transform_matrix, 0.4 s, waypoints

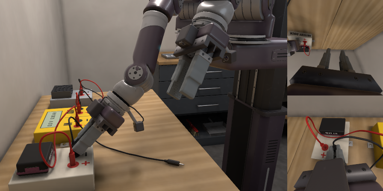R 511 244 917, 71 18 -68, 26 -97 1, 11. L 310 390 1088, 51 40 -76, -26 91 31, 31. Base. Camera 467 794 1215, -20 -93 -30, -98 21 0
right matrix: 0.654 0.261 0.710 0.511 0.188 -0.965 0.182 0.244 0.733 0.014 -0.680 0.917; gripper: 0.011
left matrix: -0.822 -0.261 0.506 0.310 -0.041 0.913 0.405 0.390 -0.568 0.312 -0.762 1.088; gripper: 0.031
base: 0.000 0.000 0.000

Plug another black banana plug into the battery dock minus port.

right matrix: 0.672 0.266 0.691 0.511 0.194 -0.964 0.182 0.244 0.715 0.012 -0.700 0.914; gripper: 0.000
left matrix: -0.823 -0.260 0.505 0.312 -0.041 0.914 0.404 0.391 -0.567 0.312 -0.763 1.087
